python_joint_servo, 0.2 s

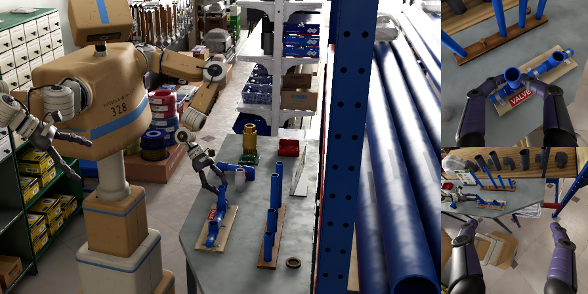R joints 84 145 -56 138 -52 46 -168, 193 -436 1297, 64 39 -67, 32 -92 -23, 126, tips 0 -74 146, 0 74 147. L joints 82 10 -128 109 -31 -61 -122, 408 63 979, 65 -25 -72, -37 -93 -1, 19, tips 0 16 145, 0 -20 146. Torso joints 673. Base. Camera 971 -1504 1899, -31 86 -41, 94 33 -1
right.servo_j([1.457, 2.527, -0.985, 2.406, -0.902, 0.805, -2.934])
right.gripper.move(0.126)
right.move_thumb(0.000, -0.074, 0.146)
right.move_index(0.000, 0.074, 0.147)
left.servo_j([1.431, 0.169, -2.238, 1.902, -0.548, -1.066, -2.125])
left.gripper.move(0.019)
left.move_thumb(0.000, 0.016, 0.145)
left.move_index(0.000, -0.020, 0.146)
torso.move(0.673)
base.move(0.000, 0.000, 0.000)

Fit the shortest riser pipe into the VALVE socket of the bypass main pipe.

right.servo_j([1.456, 2.524, -0.985, 2.405, -0.902, 0.803, -2.932])
left.servo_j([1.428, 0.160, -2.270, 1.883, -0.499, -1.058, -2.148])
left.gripper.move(0.004)
left.move_thumb(0.000, -0.018, 0.124)
left.move_index(0.000, 0.030, 0.111)
